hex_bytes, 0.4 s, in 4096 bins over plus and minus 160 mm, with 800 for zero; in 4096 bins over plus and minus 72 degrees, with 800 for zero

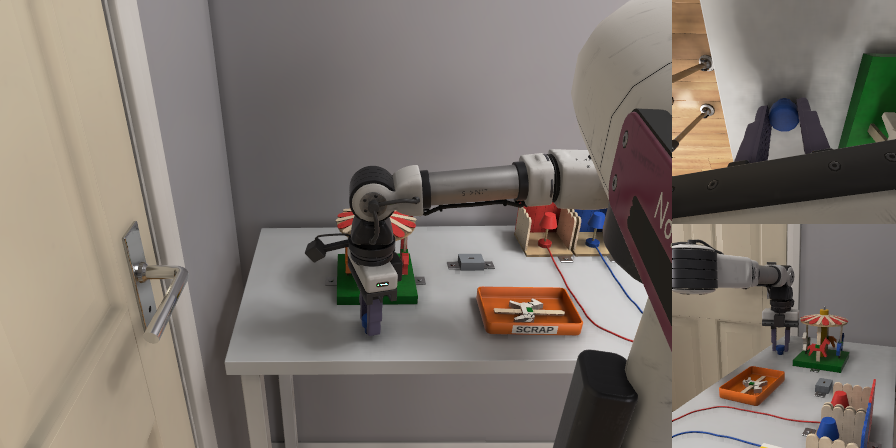R 43 560 701, -1 100 -1, -23 1 97, 28. Camera 1383, -1 48 88, 100 2 0

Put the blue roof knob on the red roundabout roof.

8028046798018007F8D65
